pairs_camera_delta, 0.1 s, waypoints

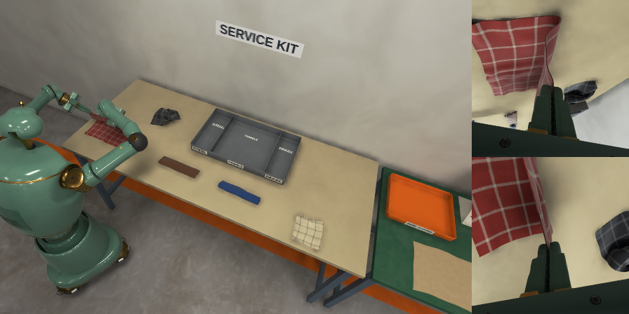R -659 -193 1587, 4 27 96, 35 -91 24, 2. L -894 -278 1636, 65 42 63, 35 -91 24, 2. Base. Camera 1287, 7 -62 -78

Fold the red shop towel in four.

R: position x=-9 y=+32 z=-5 rotation rx=+3.7 ry=+1.3 rz=-0.8 grip=-2 | L: position x=-9 y=+32 z=-4 rotation rx=+1.5 ry=+0.8 rz=+0.0 grip=-2 | base forward=+0 left=+0 turn_left=+0.0
